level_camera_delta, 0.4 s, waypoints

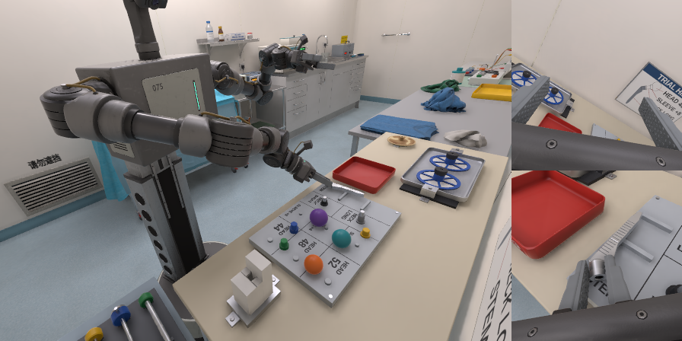R 219 466 692, 84 52 -14, -1 -26 -97, 20. L 255 112 965, 73 7 -68, -62 -35 -70, 110. Base. Camera 489, -4 50 86, 100 7 0

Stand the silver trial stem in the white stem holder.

R434412397531500530480 L500500500 B500500500
